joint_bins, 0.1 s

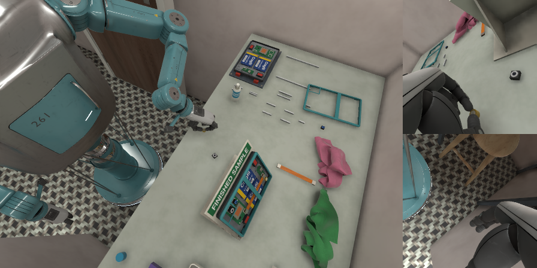R joints -42 14 0 128 0 -80 0, 92 -304 713, -58 -24 -78, 79 5 -61, 96, tips 15 -12 123, 21 106 124, 4 106 125. L joints 59 47 -77 116 23 -93 97, 482 239 884, 4 2 -100, -86 -50 -4, 2, tips 18 -33 107, 19 -57 108, 7 -43 66. Torso joints 329. Base. Camera 647 -59 1544, -23 38 -90, 87 49 -2

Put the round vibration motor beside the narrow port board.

128 128 128 128 128 128 128 255 128 128 128 128 128 128 128 128 128 125 142 132 138 130 129 130 0 128 128 128 128 128 128 128 128 128 128 128 128 128
